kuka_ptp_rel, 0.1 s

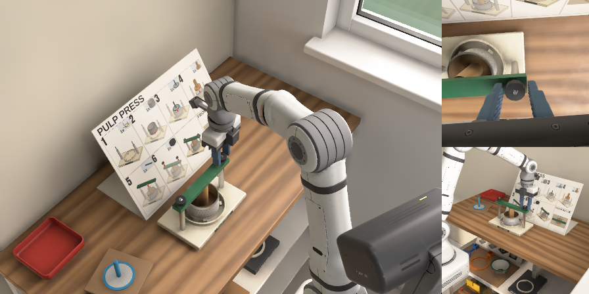R joints 22 16 104 0 60 156, 507 -180 951, -1 0 -100, 4 -100 0, 35. Torso joints 382. Base. Camera -70 598 2061, 40 -54 -74, -80 -60 1

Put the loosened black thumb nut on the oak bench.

PTP_REL {A1 -0.14, A2 -0.06, A3 0.03, A4 -0.31, A5 0.01, A6 1.06}
GRIP(17.8)
